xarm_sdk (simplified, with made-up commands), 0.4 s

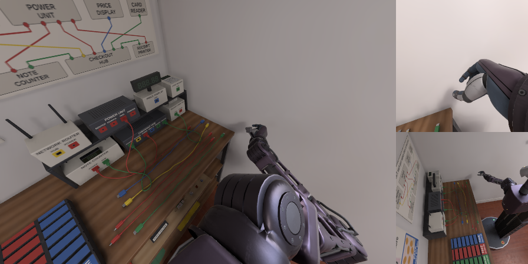R 186 -596 183, 73 -52 -45, -51 -85 16, 13, tips 12 21 104, 13 58 105, 5 36 62, -8 34 55, -18 34 49. Base. Head -52 45. Camera 98 -67 622, 44 -56 -71, -79 -61 0
arm.set_servo_cartesian([186.0, -596.0, 183.2, 160.3, -61.6, -13.3])
arm.set_gripper_position(136)
arm.move_thumb(12.4, 21.4, 104.4)
arm.move_index(12.9, 57.7, 105.3)
arm.move_middle(5.0, 36.1, 62.0)
arm.move_ring(-8.3, 34.3, 55.1)
arm.move_little(-18.4, 33.9, 49.1)
base.move(0.0, 0.0, 0.0)
head.move(-52.0, 44.9)

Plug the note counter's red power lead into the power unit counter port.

arm.set_servo_cartesian([241.3, -585.3, 165.9, 146.9, -50.4, 5.6])
arm.set_gripper_position(135)
arm.move_thumb(12.6, 22.2, 104.0)
arm.move_index(12.5, 57.5, 105.1)
arm.move_middle(4.9, 36.5, 62.0)
arm.move_ring(-8.4, 34.5, 55.0)
arm.move_little(-18.3, 33.9, 49.1)
base.move(-0.1, -0.2, 0.0)
head.move(-51.9, 44.9)
